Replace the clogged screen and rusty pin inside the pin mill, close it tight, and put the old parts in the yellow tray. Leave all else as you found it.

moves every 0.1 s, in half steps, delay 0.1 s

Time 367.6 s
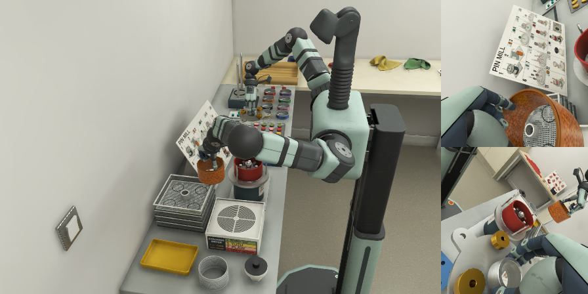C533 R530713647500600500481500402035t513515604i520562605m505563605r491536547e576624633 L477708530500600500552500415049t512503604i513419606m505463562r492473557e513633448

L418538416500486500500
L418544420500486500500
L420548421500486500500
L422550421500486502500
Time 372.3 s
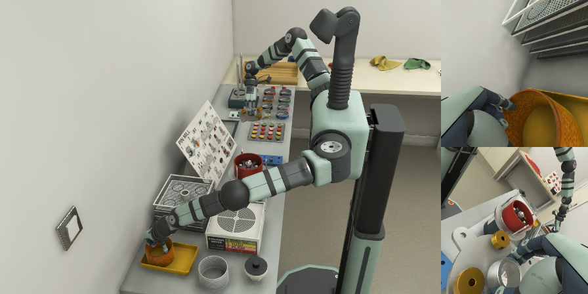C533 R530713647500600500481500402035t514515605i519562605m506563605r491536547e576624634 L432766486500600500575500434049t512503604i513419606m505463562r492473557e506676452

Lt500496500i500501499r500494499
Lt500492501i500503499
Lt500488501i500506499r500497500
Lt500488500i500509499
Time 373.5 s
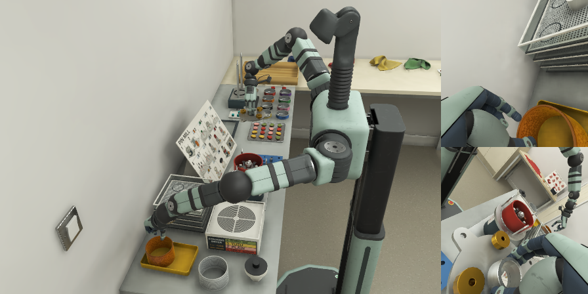C533 R530713646500600500481500402035t514515604i519562605m506563605r491536547e576624634 L435748489500600500574500433013t513479604i513444605m505463562r492466556e507661446

L559450551500508500500t500499500i500501500m499500500r500500499
L570456564500508500500t501493499i501505499m500500499e507462491
L582464575500508500500t499508502i498490503m500500501r500500501e504470500
Rt501531490i499484496 L586470580500510500500e499474512
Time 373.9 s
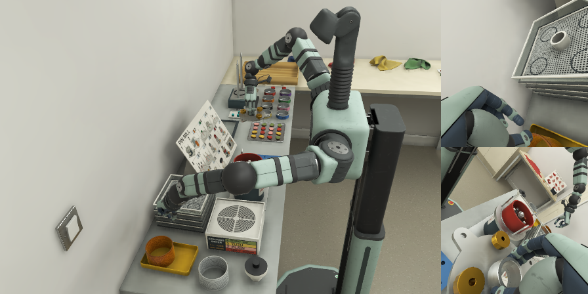C533 R530713646500600500481500402035t514515604i519562605m506563605r491536547e576624634 L451738505499600500569500428005t513474604i513449604m505463562r492466555e508652443

L588474582500508498500e496478520
L588476584500508498500
L588480582500508500500
L586478582500508500500i500499500
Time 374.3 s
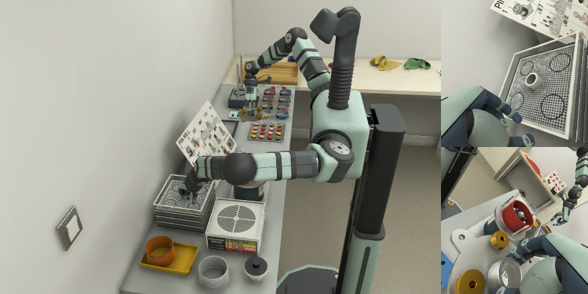C533 R530713647500600500481500402035t512515604i520562605m506563605r491536547e576624634 L467734521500600500566500424011t512477604i513445605m505463562r492466555e508647448

L588478582500508500500
L588478582500508500500
L588478582500508500500
L586478582500508500500e495486575
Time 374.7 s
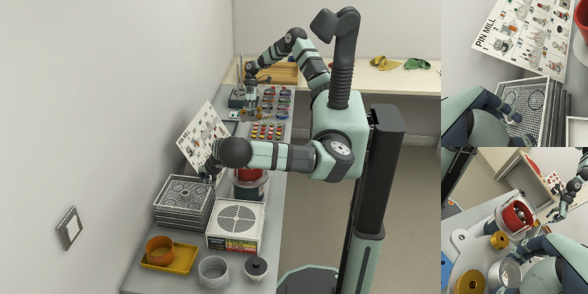C533 R530713647500600500481500402035t512515604i520562605m506563605r491536547e576624634 L487729541500600500560500420011t512478604i513444605m505463562r492466555e506641461

L586478582500510500500
L586480582500508500500
L593478588500506500500
L602480597500504500500
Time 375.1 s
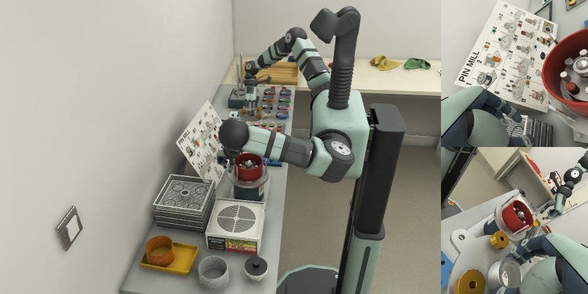C533 R530713646500600500481500402035t512515604i520562605m506563605r491536547e576624633 L505725560500600500556500417011t512478604i513444605m505463562r492466555e508638480

L579488573
L539496532
Rt504530490 L508508503e497516508
L497522492
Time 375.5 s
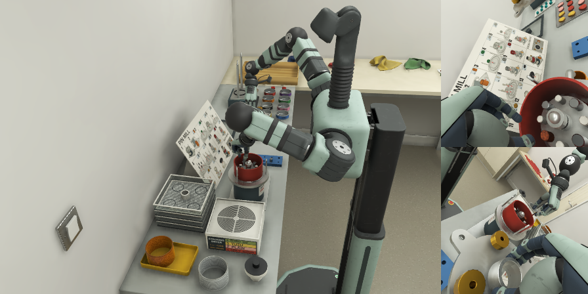C533 R530713647500600500481500402035t512515604i520562605m506563605r491536547e576624633 L513724568500600500556500417011t512478604i513444605m505463562r492466555e511637492

L497520492
L502508498
hold
hold
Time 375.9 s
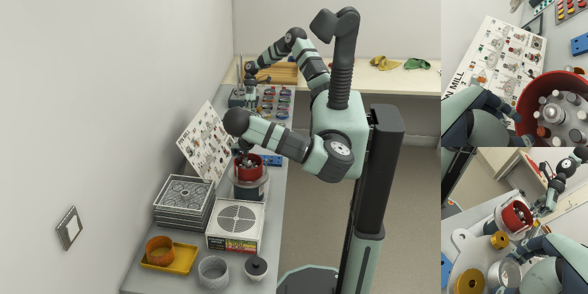C533 R530713646500600500481500402035t513515604i520562605m506563605r491536547e576624633 L513727568500600500556500417011t512478604i513444605m505463562r492466555e510639493

L502514498
L502530496
L502538496
L502536496500502500500
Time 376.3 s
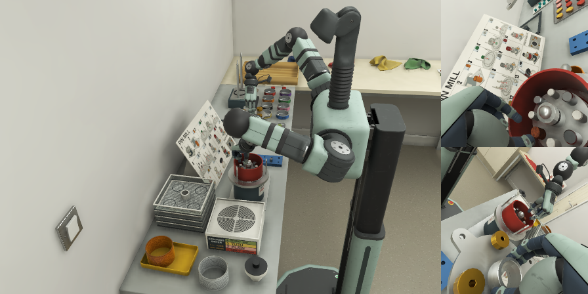C533 R530713646500600500481500402035t513515604i520562605m506563605r491536547e576624633 L513733568500600500556500417011t512478604i513444605m505463562r492466555e509643494

L502530498
L502526498
L504516498
hold
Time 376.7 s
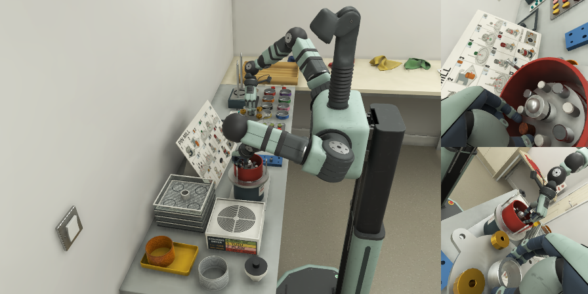C533 R530713647500600500481500402035t513515604i520562605m506563605r491536547e576624633 L513738568500600500555500417011t512478604i513444605m505463562r492466555e509646495

hold
hold
hold
Lt500499500i500501500
L502500498502498500500t500496500i500505500
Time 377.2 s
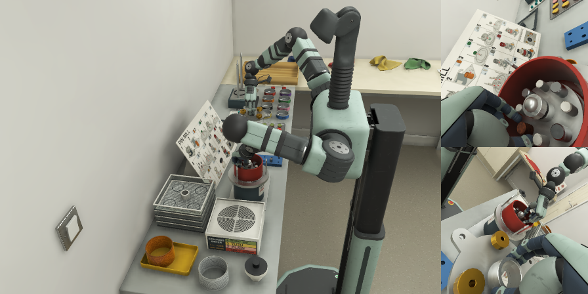C533 R530713647500600500481500402035t513515604i520562605m506563605r491536547e576624633 L513738568500600500555500417011t512478604i513444605m505463562r492466555e509646495

hold
L502498496500500500500t500496500i500505500
Lt500497500i501505500
Lt500501500i500502500
